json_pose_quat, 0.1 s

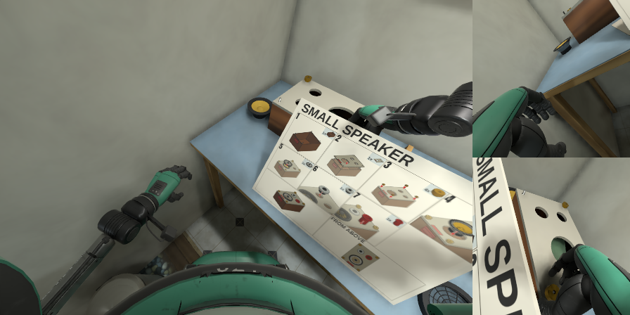R 430 -325 154, 0 1 -100, 100 4 0, 23, tips 15 20 124, 15 72 125, 6 44 74, -10 40 66, -21 39 60. L 369 166 -6, 39 -15 -91, -84 35 -41, 46, tips 15 -17 124, 21 -77 125, 4 -77 125, -13 -77 121, -27 -79 109. Base. Head 0 50. Camera 122 -10 527, 56 1 -83, 0 -100 -1
{"right": {"position": [0.430, -0.325, 0.154], "rotation": [0.001, -0.692, -0.722, -0.004], "gripper": 0.023, "thumb": [0.015, 0.020, 0.124], "index": [0.015, 0.072, 0.125], "middle": [0.006, 0.044, 0.074], "ring": [-0.010, 0.040, 0.066], "little": [-0.021, 0.039, 0.060]}, "left": {"position": [0.369, 0.166, -0.006], "rotation": [0.122, -0.545, 0.812, -0.172], "gripper": 0.046, "thumb": [0.015, -0.017, 0.124], "index": [0.021, -0.077, 0.125], "middle": [0.004, -0.077, 0.125], "ring": [-0.013, -0.077, 0.121], "little": [-0.027, -0.079, 0.109]}, "base": [0.000, 0.000, 0.000], "head": [-0.002, 0.872]}

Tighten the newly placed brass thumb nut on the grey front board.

{"right": {"position": [0.430, -0.326, 0.166], "rotation": [0.001, -0.667, -0.745, -0.003], "gripper": 0.024, "thumb": [0.015, 0.019, 0.124], "index": [0.015, 0.074, 0.125], "ring": [-0.010, 0.041, 0.065]}, "left": {"index": [0.021, -0.078, 0.126], "middle": [0.004, -0.078, 0.125], "little": [-0.028, -0.079, 0.109]}}
